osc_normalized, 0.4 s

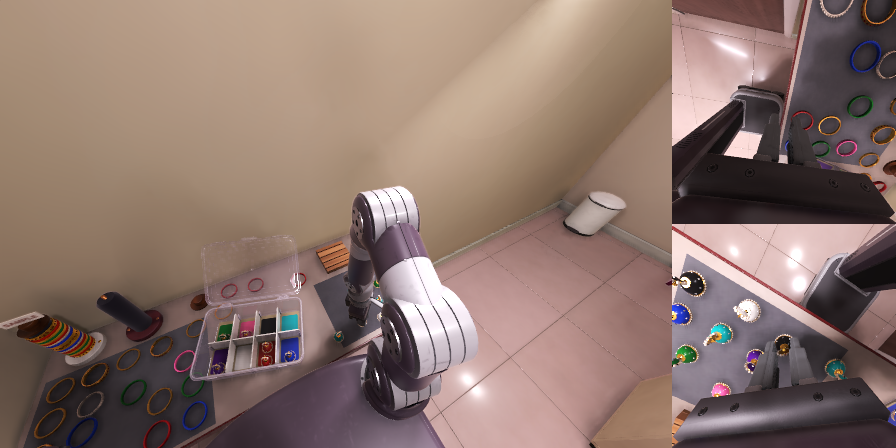R 253 -252 887, -10 -9 -99, -66 75 -1, 19. L 181 398 990, -1 -1 -100, 100 0 -1, 16. Base. Camera 14 -36 1615, 64 -32 -70, -44 -90 0

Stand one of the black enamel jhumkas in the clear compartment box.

[0.035, 0.109, 0.357, 0.019, 0.005, 0.201, 0.99, 0.002, 0.000, 0.000, 0.000, 0.000, 0.000, 0.66, 0.000, 0.000, 0.000]
